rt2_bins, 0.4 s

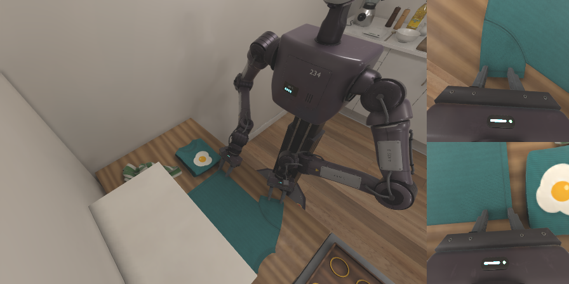R 376 -142 827, 49 0 -87, -1 -100 0, 44. L 301 131 828, 39 22 -89, 51 -86 0, 44. Base. Camera 781 280 1725, -42 -51 -75, -75 66 -3

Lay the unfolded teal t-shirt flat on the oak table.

0 127 127 127 128 127 128 154 129 128 127 129 127 129 153 128 128 128
